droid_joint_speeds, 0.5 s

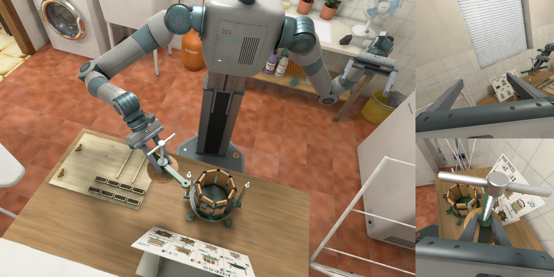R joints 26 55 -26 126 -110 70 -6, 555 -234 310, 40 52 -75, 79 -61 0, 38. L joints -11 37 85 143 -65 82 -16, 322 431 606, 87 -48 -7, -49 -86 -16, 128. Torso joints 882. Base. Camera 1039 -125 1148, -60 4 -80, -7 99 11

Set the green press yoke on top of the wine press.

[0.49, -0.49, -0.34, -0.23, 0.12, 0.29, -0.24, 0.79, 0.00, 0.00, 0.01, 0.00, 0.00, 0.00, 0.00, 0.00, 0.000, 0.000, 0.000, 0.000]
